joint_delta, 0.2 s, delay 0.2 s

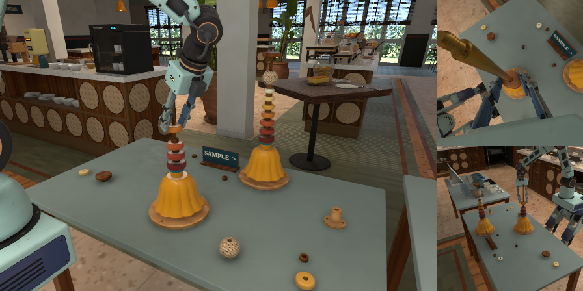R joints 0 19 -26 110 43 65 -119, 481 -34 297, 16 48 -86, 94 -33 -1, 45. Torso joints 331. Base. Camera -106 -493 524, 81 44 -38, 48 -88 0

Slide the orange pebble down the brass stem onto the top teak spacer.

R508519509516517473474491 B500500500
